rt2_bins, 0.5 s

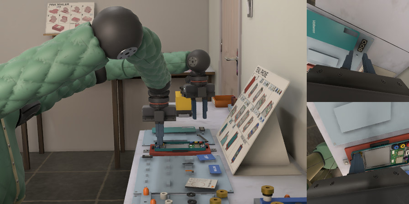R 534 373 851, 0 0 -100, 98 19 0, 0. L 639 605 890, 2 -4 -100, 92 38 0, 28. Camera 856 -1072 1269, -23 96 -19, 97 23 -3

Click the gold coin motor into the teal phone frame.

0 128 128 121 128 128 128 255 128 128 128 128 128 128 189
